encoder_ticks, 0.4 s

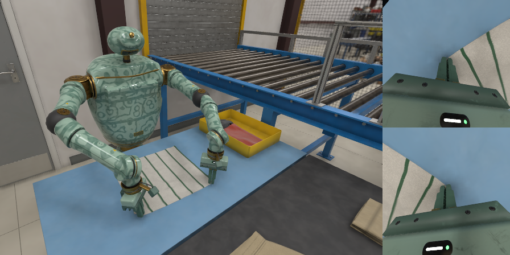R joints 98 29 -110 62 -99 76 -32, 629 -227 14, 5 11 -99, 66 -75 -5, 2. L joints 91 6 -98 38 -110 86 -42, 656 98 14, 4 -10 -99, -75 -66 4, 2. Torso joints 262. Base. Camera 1167 -438 655, -69 56 -46, 62 79 3
3160,2377,799,2751,917,2912,1686,2,3086,2115,935,2477,800,3023,1567,2,262,0,0,2048

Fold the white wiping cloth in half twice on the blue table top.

3198,2410,793,2827,904,2929,1721,6,3119,2172,930,2603,789,3038,1631,5,262,0,0,2048
